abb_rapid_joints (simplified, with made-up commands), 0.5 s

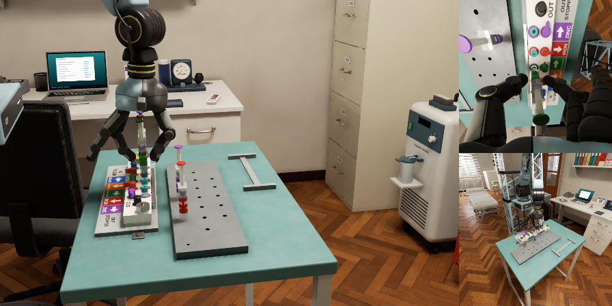R joints 8 22 -20 130 12 33 152, 476 -202 107, -6 2 -100, -98 16 6, 29, tips 0 -27 176, 30 109 168, 0 25 178, -30 111 168. Torso joints 523. Camera 395 -1228 466, 25 91 -34, 96 -27 -1
MoveAbsJ [8.2,21.7,-19.7,130.3,12.0,33.0,152.3], v10, fine, tool0;
g_MoveTo 29.4;
Set_thumb [0.0,-27.2,175.6];
Set_index [30.3,109.4,168.5];
Set_middle [0.0,25.4,177.8];
Set_ring [-30.3,110.6,168.0];
Set_torso [523.3];

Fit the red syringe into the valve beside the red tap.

MoveAbsJ [7.5,20.3,-20.4,130.0,11.1,34.6,153.1], v30, fine, tool0;
g_MoveTo 31.2;
Set_thumb [0.0,-28.7,175.5];
Set_index [30.3,124.6,157.1];
Set_middle [0.0,25.9,177.8];
Set_ring [-30.3,124.7,156.7];
